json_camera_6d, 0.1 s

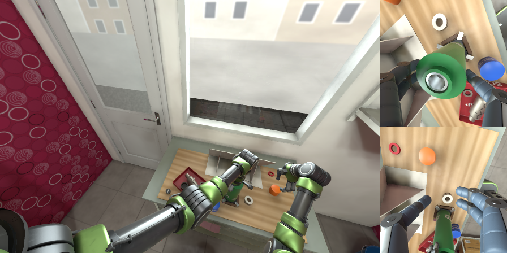R 505 316 755, 0 75 66, 0 66 -75, 42, tips 0 -30 146, 12 29 146, -12 29 146. L 270 340 801, 21 62 76, -73 61 -30, 71, tips 0 43 145, 12 -44 147, -12 -45 146. Base. Camera 982, 0 -75 -66
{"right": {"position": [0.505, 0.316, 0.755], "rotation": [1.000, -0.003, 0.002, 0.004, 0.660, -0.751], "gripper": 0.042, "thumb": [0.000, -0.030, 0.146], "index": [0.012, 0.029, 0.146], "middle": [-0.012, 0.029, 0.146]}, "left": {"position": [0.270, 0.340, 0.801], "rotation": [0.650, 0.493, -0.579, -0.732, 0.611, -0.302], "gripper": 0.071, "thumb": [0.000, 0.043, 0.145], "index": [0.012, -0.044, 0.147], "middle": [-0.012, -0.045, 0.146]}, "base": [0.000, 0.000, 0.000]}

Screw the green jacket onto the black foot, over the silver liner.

{"right": {"position": [0.505, 0.316, 0.755], "rotation": [1.000, -0.003, 0.002, 0.004, 0.660, -0.751], "gripper": 0.042, "thumb": [0.000, -0.030, 0.145], "index": [0.012, 0.029, 0.146], "middle": [-0.012, 0.029, 0.146]}, "left": {"position": [0.270, 0.338, 0.803], "rotation": [0.061, 0.659, -0.750, -0.963, 0.237, 0.129], "gripper": 0.056, "thumb": [0.000, 0.010, 0.137], "index": [0.012, -0.016, 0.142], "middle": [-0.012, -0.018, 0.142]}, "base": [0.000, 0.000, 0.000]}
